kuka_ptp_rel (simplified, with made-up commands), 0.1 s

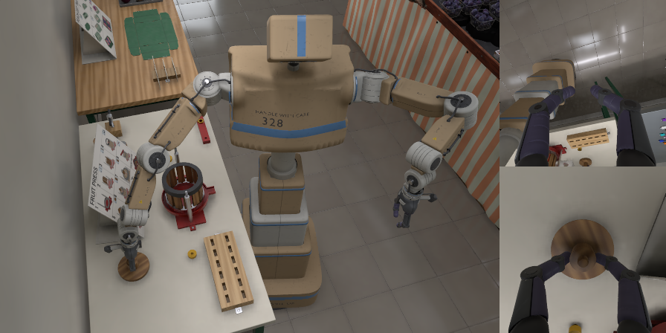R joints 64 42 -129 35 -35 20 -90, 374 -593 47, 3 -13 -99, -97 -25 0, 33, tips 0 -25 145, 0 25 146. L joints 114 48 -119 106 -74 11 -34, 377 351 311, 0 0 -100, 100 1 0, 24, tips 0 20 146, 0 -20 147. Torso joints 658. Base. Camera 1150 -190 1537, -64 3 -77, 3 100 1

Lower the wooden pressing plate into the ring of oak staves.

R: PTP_REL {A1 1.44, A2 1.28, A3 0.32, A4 2.67, A5 -0.87, A6 -1.43, A7 -0.26}
R: GRIP(17.6)
L: GRIP(23.9)
